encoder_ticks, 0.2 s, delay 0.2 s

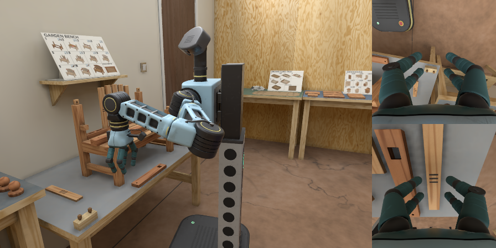R joints 13 45 19 62 35 -94 69, 387 -615 69, 0 0 -100, -20 -98 0, 44, tips 18 -30 131, 19 30 131, -19 30 131, -19 -29 131. L joints 110 130 -91 134 -89 110 95, 215 469 296, 0 0 -100, 0 100 0, 43, tips 18 30 131, 19 -30 131, -19 -30 131, -19 30 131. Torso joints 598. Base. Camera -209 1116 648, 28 -92 -27, -96 -28 -3
2198,2564,2267,2754,2452,978,2832,44,18,-30,131,19,30,131,-19,30,131,-19,-29,131,3305,3523,1015,3576,1038,3297,3131,43,18,30,131,19,-30,131,-19,-30,131,-19,30,131,598,0,0,2048

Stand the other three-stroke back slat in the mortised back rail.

2211,2541,2246,2690,2436,1042,2815,56,18,-36,131,19,36,131,-19,35,131,-19,-35,131,3305,3524,1015,3576,1038,3297,3131,44,18,29,131,19,-30,131,-19,-30,131,-19,29,131,598,0,0,2048
